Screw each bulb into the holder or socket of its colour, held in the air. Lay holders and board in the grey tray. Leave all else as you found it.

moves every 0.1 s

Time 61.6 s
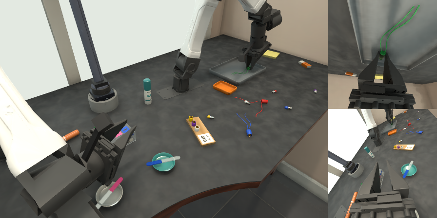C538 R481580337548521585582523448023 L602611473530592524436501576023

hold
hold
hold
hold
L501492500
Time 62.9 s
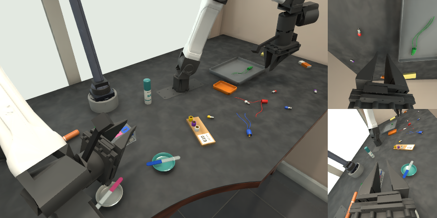C538 R481580337548521585582523448023 L609598439523597507472500596023

L507506425498526510500
L505507425498526510500
L504508425499526511500
L501514428500525511500
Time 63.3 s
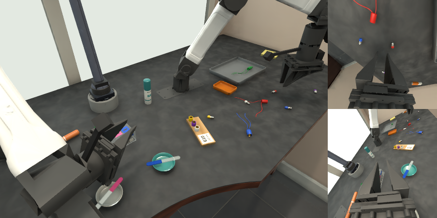C538 R481580337548521585582523448023 L611601411511599500505500600023

L499520436500523509500
L497524457500516506500
L498523478
L498515493
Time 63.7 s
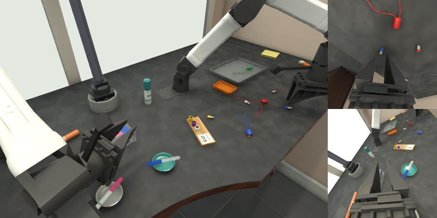C538 R481580337548521585582523448023 L610609397505600498522501597023

L499507498500501501500
hold
hold
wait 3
L500504500
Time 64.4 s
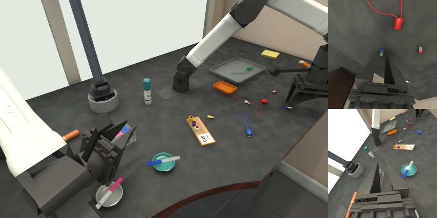C538 R481580337548521585582523448023 L610610396504600499523501597023

L499508501
L499511501500501501500
L500511500
L500510500
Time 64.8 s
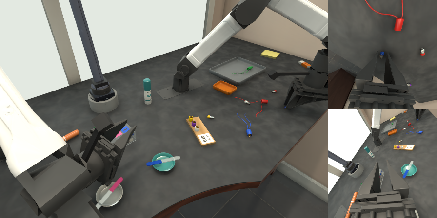C538 R481580337548521585582523448023 L610614397503600499523501597023

L500508500
hold
hold
L500501500500500500484
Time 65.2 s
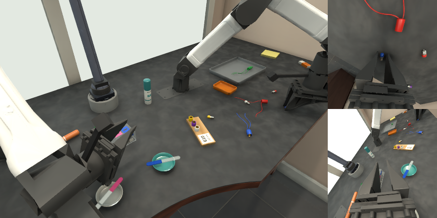C538 R481580337548521585582523448023 L610615397503600499523500597022

hold
hold
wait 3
R502501492500501501500 L500492500
R505501481500503501500 L498481498500501500500
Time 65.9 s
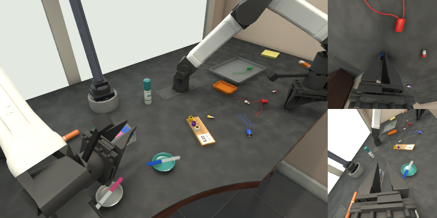C538 R482580336549521585582523447023 L610614397503600499523500597009

R509500465500507500500 L489469489499508500500
R512500450500510500500 L477462480499516499500
R514500441500511500500 L463467469499525499500
R514500441500511500500 L452477462499530500500
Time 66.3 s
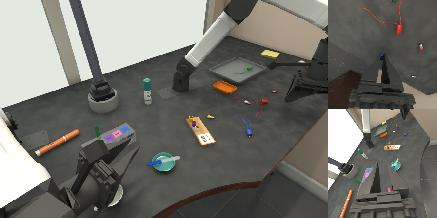C538 R486580320558522579575523439023 L602602390504600497540501591009

R511500452500509500500 L446487460499533500500
R506500467500507500500 L444493460500534500500
R503500482 L441497460500535500500
L439499461499534500500
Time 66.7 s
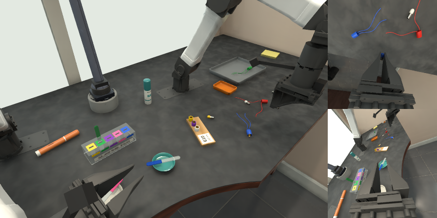C538 R488580306565522573570522432023 L582599374502600495575502566009

R501500497 L439500464499534499500
L440500466499533499500
L439500467499533500500
L438500468499533500500
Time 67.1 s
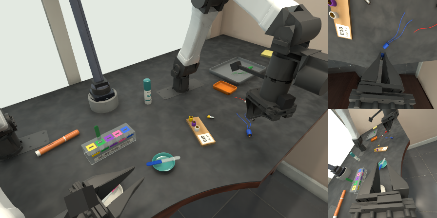C538 R489580305565522573569523432023 L559599361500600493596502528009

L437500469499534500500
L437500470499534499500
L436499471499533499500
L436500473500533500500
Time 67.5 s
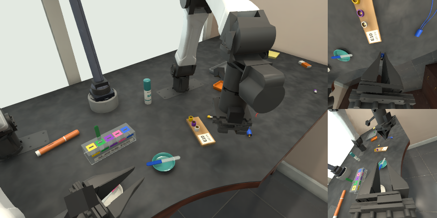C538 R489580305565522573569523432023 L535599349497600492599502485009

L435501475500533500500
L434502476499534500500
L434502478499534500500
L432503479499534500500
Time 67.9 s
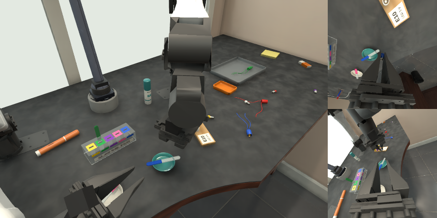C538 R489580305565522573569523432023 L510599339494600492583501445009

L432506481500533500500
L432510483500533500500
L439518486500531500500
L448525490499526500500
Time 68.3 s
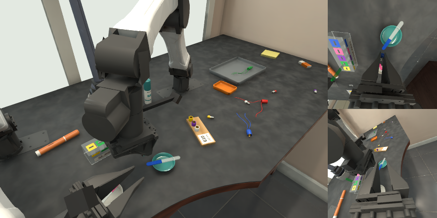C538 R489580305565522573569523432023 L485603333491599495554500416009

L466529494500517500500
L483527498
L495521499500503500500
L499514500500501500509
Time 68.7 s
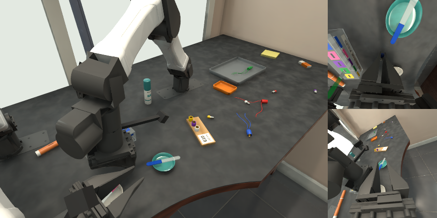C538 R489580305565522573569523432023 L477612331490599496540500409009

L500508500
hold
hold
hold
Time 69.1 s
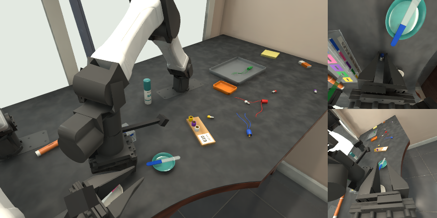C538 R489580305565522573569523432023 L477614331490599496540500409018

hold
L500492500
R500500501499499499500 L502482500
R500502504493496496500 L512468502500497501500
R498504509484491492500 L526460505499492502510
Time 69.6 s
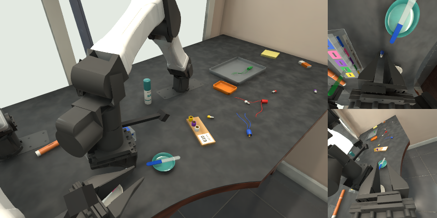C538 R489580306564523573571519432023 L478608331490599496541500409018

R497508516475484488500 L544464510498486503500
R495511520468478485500 L558476514498482503500
R494513522465474484500 L565489518498479503500
R493515523465471484500 L566497519498478503500
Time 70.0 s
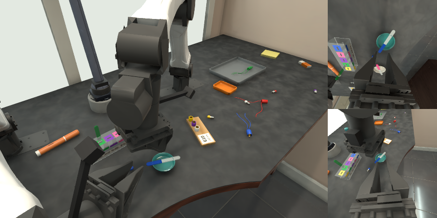C538 R487584313550541576586482452023 L498598336488599491560500420028

R492515522466469484500 L566501520497478503500
R491515521467468484500 L564502522497479503500
R491515520468466485500 L563503524497479503500
R491515518469464485500 L562503525497479503500
